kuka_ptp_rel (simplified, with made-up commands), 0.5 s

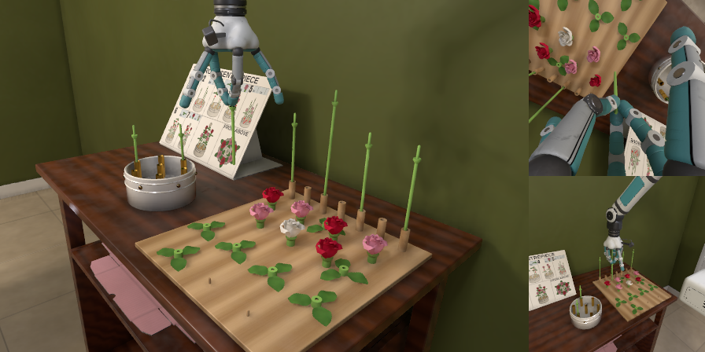R joints -15 40 97 -1 43 -53, 605 146 272, 1 -1 -100, 36 93 0, 0, tips 0 -7 147, 96 -31 142, 5 6 148, -7 8 147, -89 -29 145. Torso joints 839. Base. Camera 135 -471 418, 63 69 -37, 75 -66 3

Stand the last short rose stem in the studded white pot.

PTP_REL {A1 -14.22, A2 -1.39, A3 4.93, A4 0.26, A5 -3.08, A6 -3.12}
GRIP(0.0)
